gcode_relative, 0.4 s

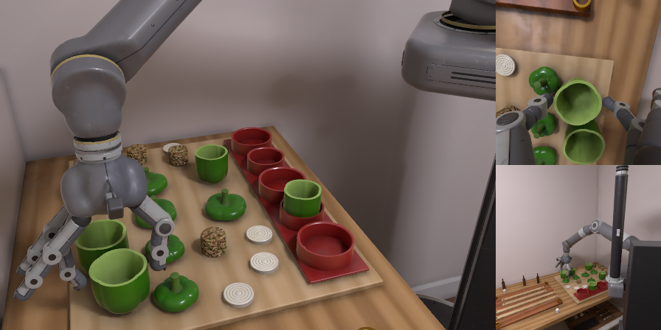R 468 595 78, -8 11 -99, 71 70 2, 91, tips 0 -58 176, 30 125 157, 0 56 178, -30 125 157. Base. Camera 62 1021 569, 36 -79 -50, -91 -41 -1

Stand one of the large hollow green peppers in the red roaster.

G91 G1 X0.4 Y-0.7 Z-2.7 A0.0 B0.0 C0.0 S86.4
M100 (thumb) 0.0 2.8 -0.7
M100 (middle) 0.0 -4.3 0.0
